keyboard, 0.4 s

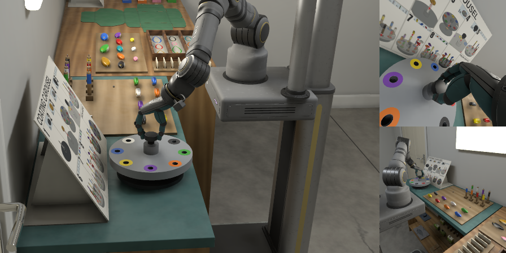R -72 673 1364, 0 100 -1, -95 0 31, 29, tips 9 17 104, 18 58 106, 4 58 105. Base. Camera 785, 2 43 90, 100 -5 0

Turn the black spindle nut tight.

> e18 x15 thumb -1 0 0 index 0 1 0
